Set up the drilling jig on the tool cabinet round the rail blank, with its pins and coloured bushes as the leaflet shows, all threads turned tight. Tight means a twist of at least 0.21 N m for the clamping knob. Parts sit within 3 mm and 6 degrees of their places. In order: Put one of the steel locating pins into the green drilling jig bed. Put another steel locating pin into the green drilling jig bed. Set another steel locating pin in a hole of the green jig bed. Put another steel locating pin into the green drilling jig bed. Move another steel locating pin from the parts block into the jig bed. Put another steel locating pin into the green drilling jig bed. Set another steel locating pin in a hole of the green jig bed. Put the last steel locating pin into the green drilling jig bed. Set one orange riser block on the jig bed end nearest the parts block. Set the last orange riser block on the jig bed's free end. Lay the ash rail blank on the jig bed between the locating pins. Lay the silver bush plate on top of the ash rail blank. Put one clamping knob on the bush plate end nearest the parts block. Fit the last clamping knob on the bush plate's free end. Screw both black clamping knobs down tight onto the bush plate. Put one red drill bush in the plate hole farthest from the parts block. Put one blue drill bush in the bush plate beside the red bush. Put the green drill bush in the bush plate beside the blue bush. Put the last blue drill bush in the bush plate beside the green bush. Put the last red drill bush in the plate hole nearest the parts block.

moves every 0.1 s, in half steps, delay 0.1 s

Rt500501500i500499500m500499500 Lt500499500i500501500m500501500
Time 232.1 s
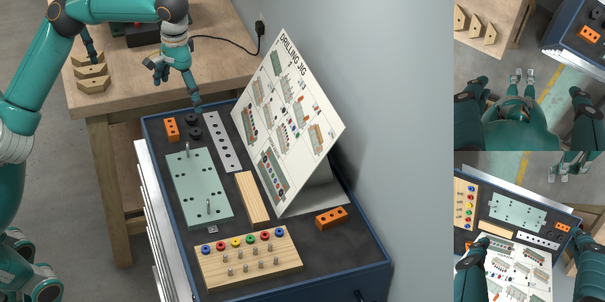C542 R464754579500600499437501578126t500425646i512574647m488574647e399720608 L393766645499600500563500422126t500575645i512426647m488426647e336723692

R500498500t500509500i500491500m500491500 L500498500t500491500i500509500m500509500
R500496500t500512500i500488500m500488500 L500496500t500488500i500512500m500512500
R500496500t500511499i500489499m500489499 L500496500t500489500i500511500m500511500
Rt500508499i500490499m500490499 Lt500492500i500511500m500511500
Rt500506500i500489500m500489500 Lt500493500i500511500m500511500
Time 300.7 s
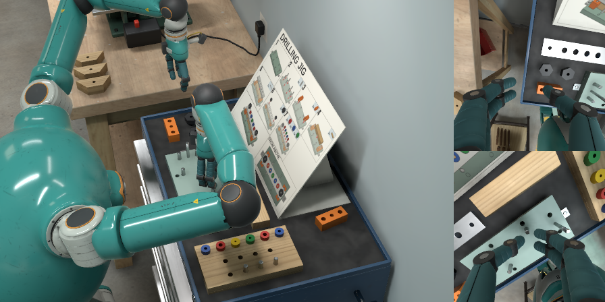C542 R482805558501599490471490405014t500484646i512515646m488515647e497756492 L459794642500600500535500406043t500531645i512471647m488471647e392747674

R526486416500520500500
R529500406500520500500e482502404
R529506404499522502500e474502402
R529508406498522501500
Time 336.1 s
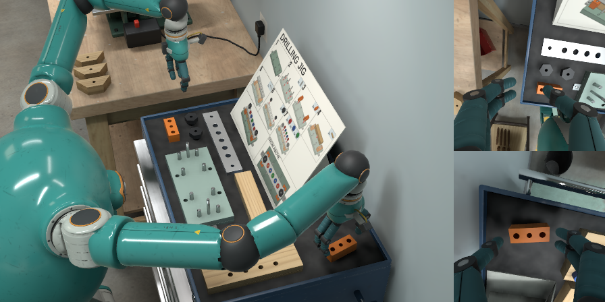C542 R556814516500600500414500449085t500448646i512550647m488550647e496766472 L459794642500600500535500406043t500531645i512471647m488471647e392747674

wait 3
R502508499
R502516499
R500522500
R500522500
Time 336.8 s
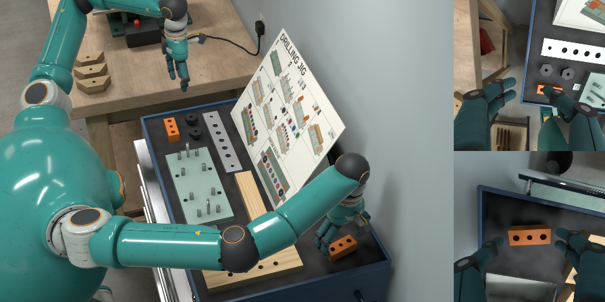C542 R557817516500600500414500449085t500448646i512550647m488550647e496767472 L459794642500600500535500406043t500531645i512471647m488471647e392747674

R500520500
R500516500
R500510500
hold
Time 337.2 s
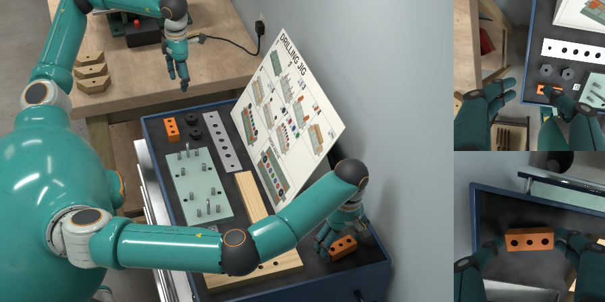C542 R557820516500600500414500449085t500448646i512550647m488550647e496769471 L459794642500600500535500406043t500531645i512471647m488471647e392747674

hold
Rt500505500i500496500m500496500
Ri500495500m500495500
Ri500495500m500495500
Rt500502500i500495500m500495500
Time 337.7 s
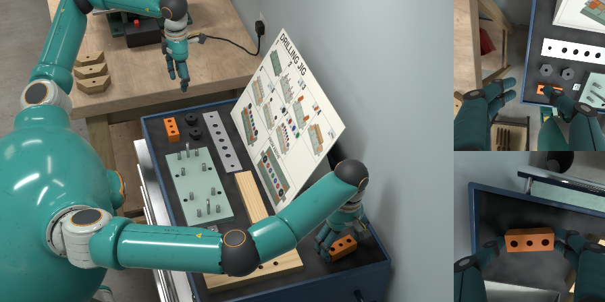C542 R557820516500600500414500449077t500452646i512547647m488547647e496769471 L459794642500600500535500406043t500531645i512471647m488471647e392747674

Rt500502500i500495500m500495500
Ri500495500m500495500
Rt500503500i500495500m500495500
Rt500502500i500498500m500498500
Rt500509499i500494499m500494499
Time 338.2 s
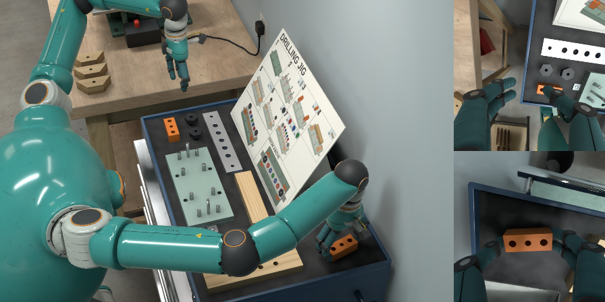C542 R557820516500600500414500449071t500453646i512542647m488542647e496769471 L459794642500600500535500406043t500531645i512471647m488471647e392747674

Rt500517498i500489499m500489499
Rt500519498i500487499m500487499
Rt500520497i500485498m500484498
Ri500484498
Rt500519498
hold
R500498500
R498486501
R489472503
